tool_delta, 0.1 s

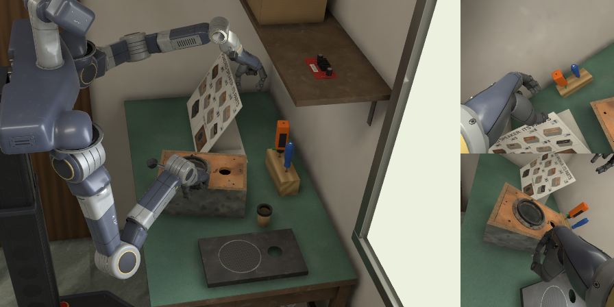R -52 1263 1373, 1 100 4, 36 -4 93, 0, tips 17 36 106, 19 55 108, 7 43 68, -10 41 60, -21 40 55. L 128 1062 1716, 0 100 0, -98 0 -21, 52, tips 15 -13 125, 24 -80 125, 6 -80 126, -10 -40 66, -21 -39 59. Base. Camera 1415, 4 62 78, 100 -6 0

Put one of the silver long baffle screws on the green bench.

R490473528500500499501t500503498i500498499m500500501r500500499l500501500 L500501500500500500501t500500500i500500500m500499500r500500500l500500500 B500500500
